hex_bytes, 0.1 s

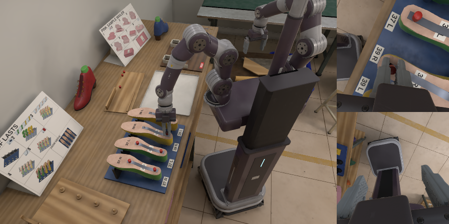R 455 836 1205, 0 100 0, 97 0 25, 94. L -50 965 720, 1 92 -38, -100 1 0, 13. Base. Camera 1946, -3 75 66, 100 4 0

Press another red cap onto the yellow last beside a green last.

8008008008008008000007F180981F800800800FFF800800800
